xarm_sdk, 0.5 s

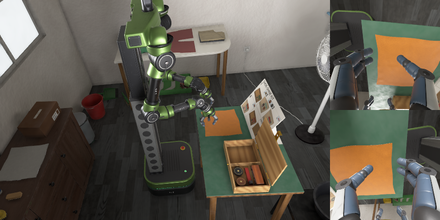R 353 -148 878, 1 0 -100, -100 6 -1, 53, tips 0 -36 145, 12 34 146, -12 34 146. L 364 49 878, 1 0 -100, 100 -6 1, 53, tips 0 36 145, 12 -35 146, -12 -35 147. Base. Camera 128 -1340 2151, -5 74 -67, 99 -4 -11
right.set_servo_cartesian([353.2, -148.4, 878.4, -179.4, -0.1, -93.3])
right.set_gripper_position(359)
right.move_thumb(0.0, -35.8, 145.3)
right.move_index(11.5, 34.5, 146.1)
right.move_middle(-11.5, 34.5, 146.1)
left.set_servo_cartesian([364.0, 48.6, 878.2, 179.5, 0.1, 86.6])
left.set_gripper_position(359)
left.move_thumb(0.0, 35.8, 145.1)
left.move_index(11.5, -34.6, 146.3)
left.move_middle(-11.5, -34.6, 146.7)
base.move(0.0, 0.0, 0.0)

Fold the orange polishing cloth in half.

right.set_servo_cartesian([352.9, -148.8, 868.3, -179.4, 0.0, -93.3])
right.set_gripper_position(362)
right.move_thumb(0.0, -35.9, 145.2)
right.move_index(11.5, 34.9, 146.2)
right.move_middle(-11.5, 34.9, 146.2)
left.set_servo_cartesian([363.7, 48.4, 868.3, 179.4, 0.0, 86.6])
left.set_gripper_position(361)
left.move_thumb(0.0, 36.0, 145.1)
left.move_index(11.5, -35.0, 146.3)
left.move_middle(-11.5, -35.5, 146.7)
base.move(0.0, 0.2, 0.0)
